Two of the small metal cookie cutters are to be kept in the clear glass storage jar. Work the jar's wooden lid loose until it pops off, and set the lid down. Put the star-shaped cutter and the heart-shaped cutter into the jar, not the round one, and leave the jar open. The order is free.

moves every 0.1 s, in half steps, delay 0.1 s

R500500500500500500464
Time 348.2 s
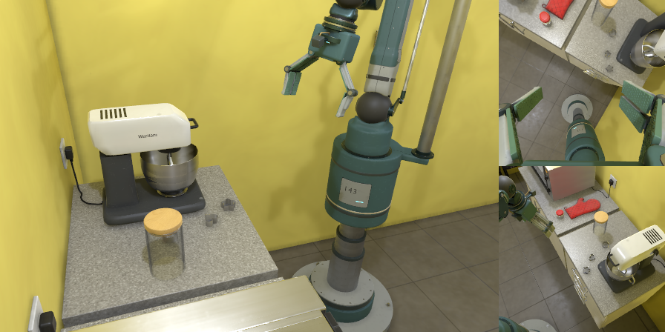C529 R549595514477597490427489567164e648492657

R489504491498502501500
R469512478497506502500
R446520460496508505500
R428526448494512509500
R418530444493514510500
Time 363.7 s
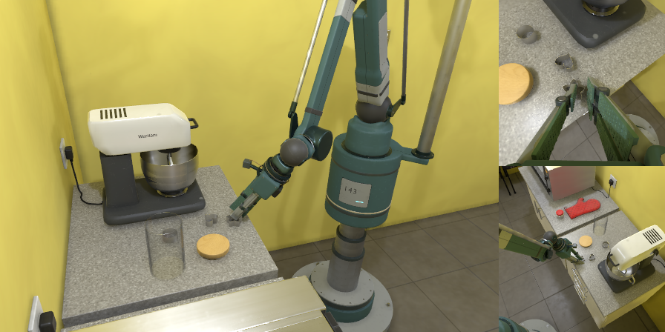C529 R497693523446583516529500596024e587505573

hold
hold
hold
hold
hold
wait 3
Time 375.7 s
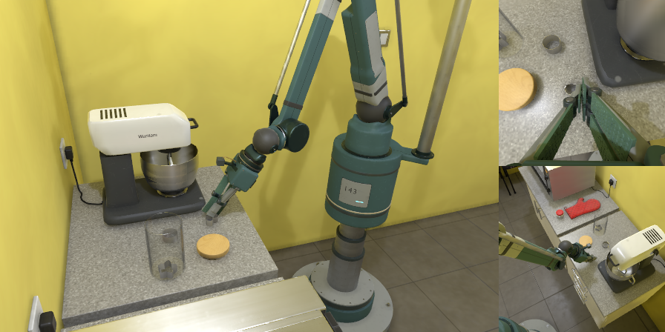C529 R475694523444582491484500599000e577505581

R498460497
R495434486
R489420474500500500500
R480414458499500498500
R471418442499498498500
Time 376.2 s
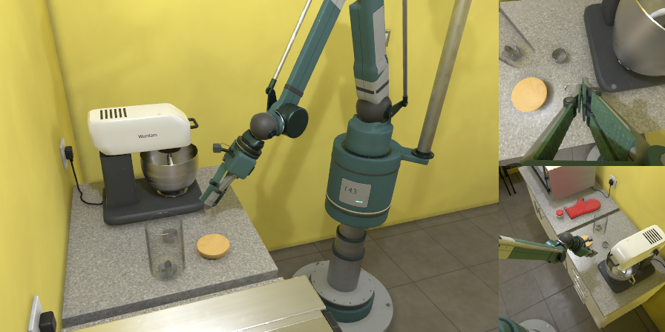C529 R473676518447584492484499599000e589498591

R468420435499498498500
R467422433499498498500
R467422433499498498500
R468422432498498497500
R466428428499500491500
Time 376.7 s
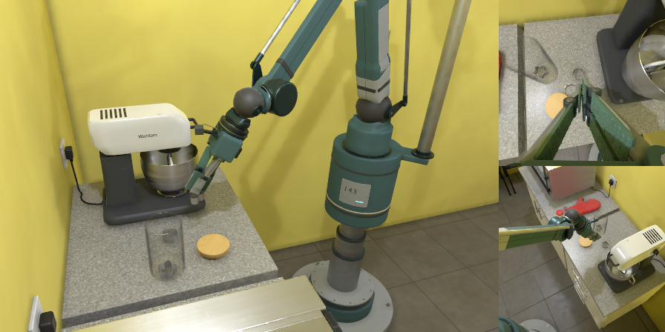C529 R465656501451587493483499599000e593497592

R462440424501500487500
R462460419504500478500
R463480421503500470500
R464494425505498467500
R467498430505498467500
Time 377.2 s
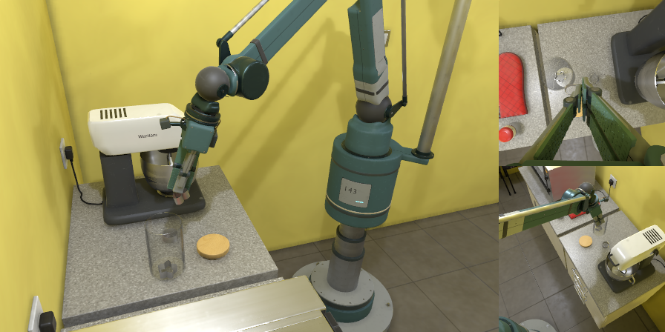C529 R455644479475597499483497599000e580505579

R468502432505500467500
R470506438504500468500
R477516450502500476500
R483524466501500487500
R492520481
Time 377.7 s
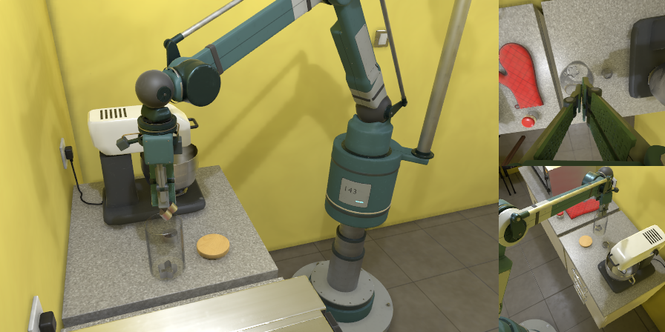C529 R449646464499600504483496598000e563519566

R498508494
hold
R500500500
R500504500
R500520500
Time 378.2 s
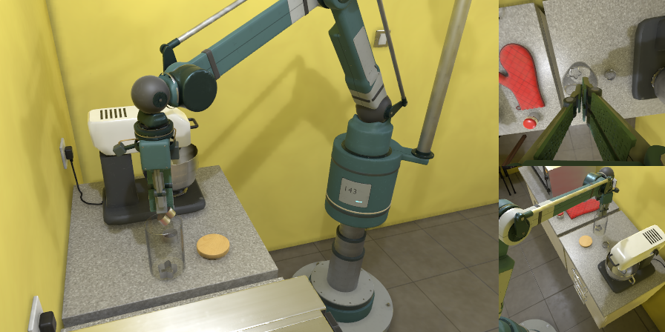C529 R448648463499600503483497598000e561521563

R500542500
R500560500
R500570500
R500574500
R500572500
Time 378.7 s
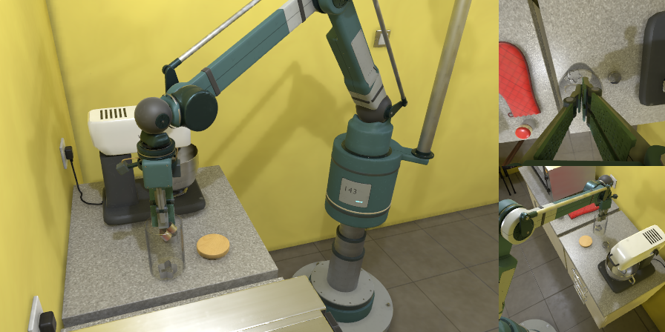C529 R448662463499600503483497598000e558524561

R502564499
R500558497
R502552496
R503546498
R502538499
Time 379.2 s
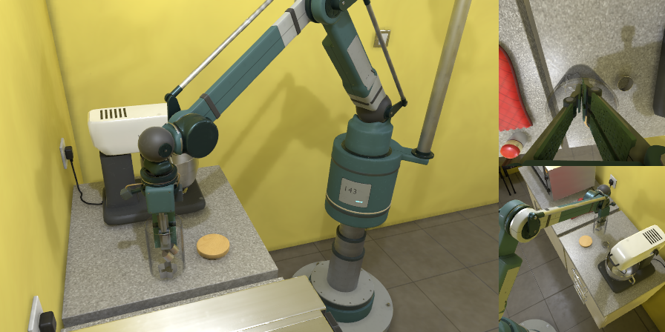C529 R449679462499600503483497598000e553531556

R502526499
R500514497
hold
hold
hold
R500500500500500500510
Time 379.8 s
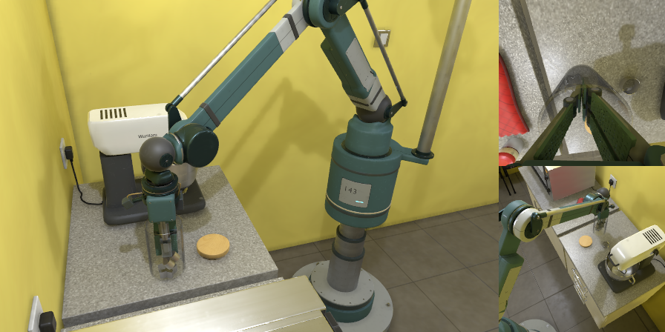C529 R449684462499600503483497598000e552533554

R500500500500500500506
hold
hold
hold
hold
R498492501
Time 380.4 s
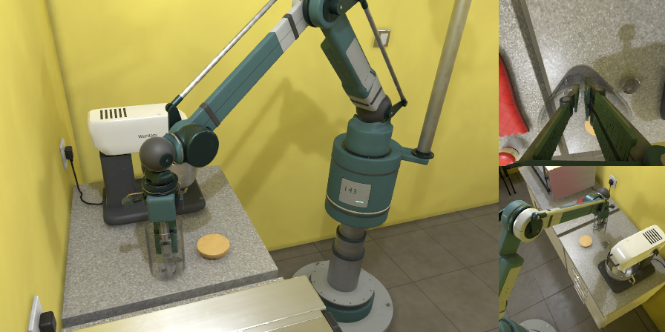C529 R449684462499600503483497598012e552533554

R500478503
R500462503
R498448504
R498436504
R498430504
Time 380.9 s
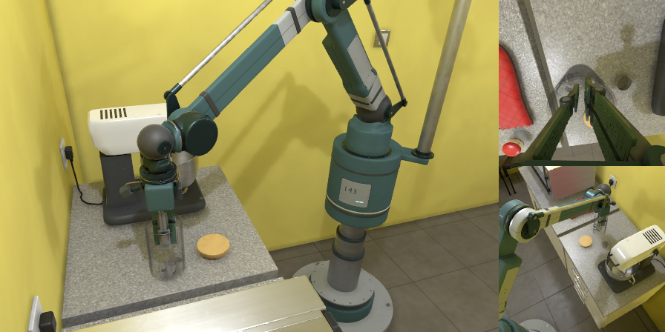C529 R448672463499600503483497598012e555529558

R500428503
R501422502
R502426499
R500440500
R500462500
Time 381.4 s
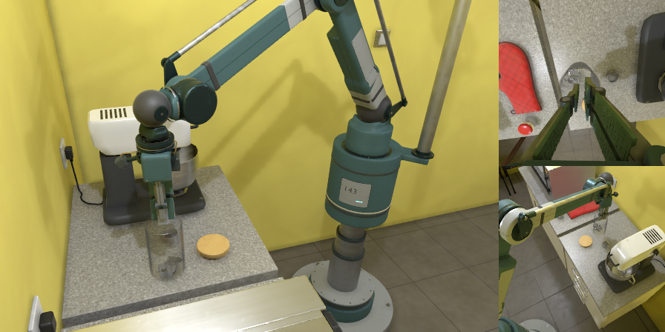C529 R448653463499600503483497598012e560523563

hold
hold
R500500500
hold
R501490502501502504540
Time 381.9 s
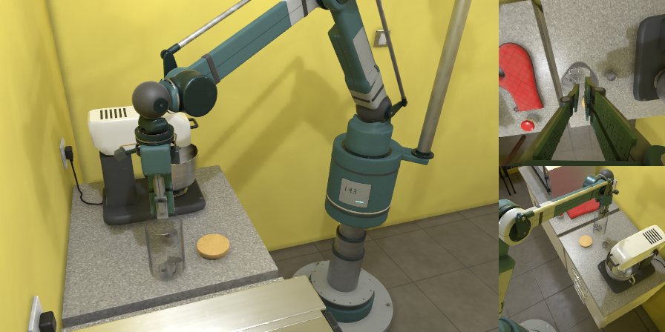C529 R448651463499600503483497598012e560522563

R506474505498502511540
R518460514495500521540
R527452527494500529540
R540454535495500533540
R549464544493500535540
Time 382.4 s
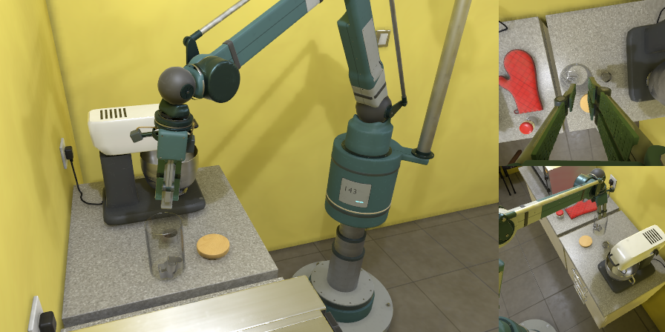C529 R454641469479598499484497599049e576509574

R553472546492498533540
R552472549493498532540
R548476542494498529540
R536482533495500521540
R520490520498500511540
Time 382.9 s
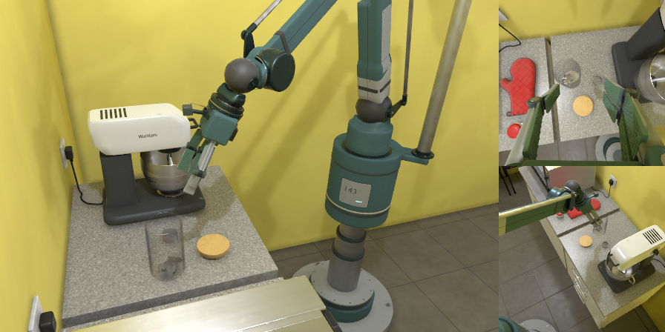C529 R466634480454588492483500598107e595497589

R509496506501500504540
R503500500501500502528
hold
hold
hold
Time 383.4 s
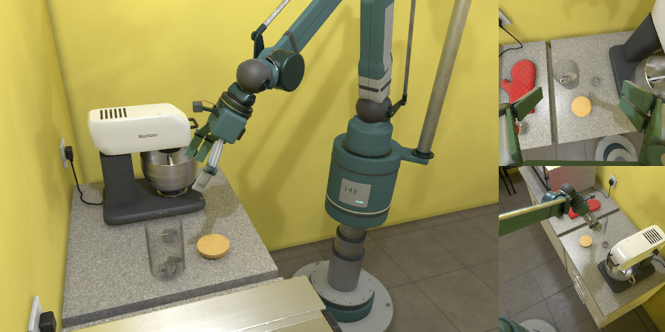C529 R468633481450586491483500598164e600495593

hold
hold
hold
hold
hold
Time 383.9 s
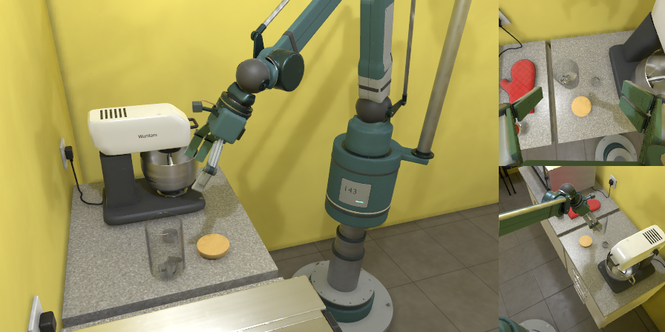C529 R468633481451586491483500598164e600495593

hold
hold
hold
hold
hold
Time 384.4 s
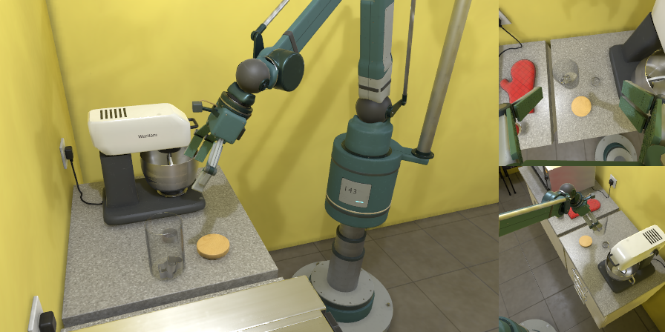C529 R468633481451586491483500598164e600495593

done
